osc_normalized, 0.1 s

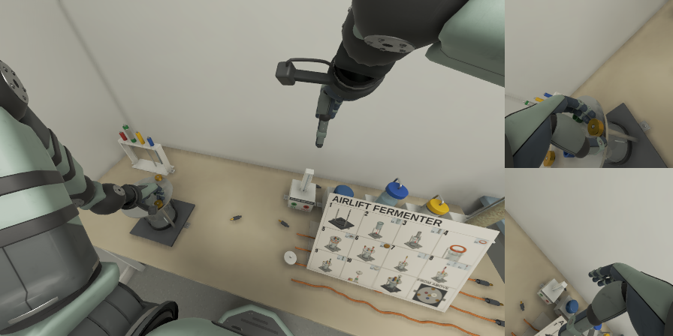R 456 -21 513, 0 0 -100, 100 0 0, 81, tips 13 -10 103, 18 89 104, 3 90 105, -11 90 102. L 356 417 195, 0 0 -100, -96 -26 0, 34, tips 12 -16 104, 20 -63 106, 5 -62 105, -8 -34 55. Base. Camera 130 24 717, 66 19 -73, 28 -96 0

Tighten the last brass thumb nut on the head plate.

[0.000, 0.000, 0.000, 0.000, 0.000, 0.000, -1.00, 0.000, 0.000, 0.000, 0.000, 0.000, 0.000, 0.000, 0.000, 0.000, 0.000, 0.000, 0.000, 0.000, 0.000, 0.000, 0.000, 0.000, 0.000, 0.18, 0.000, 0.000, 0.000, 0.001, 0.013, -0.003, 0.000, 0.000, 0.000, 0.000, 0.000, 0.000, 0.000, 0.000, 0.000]
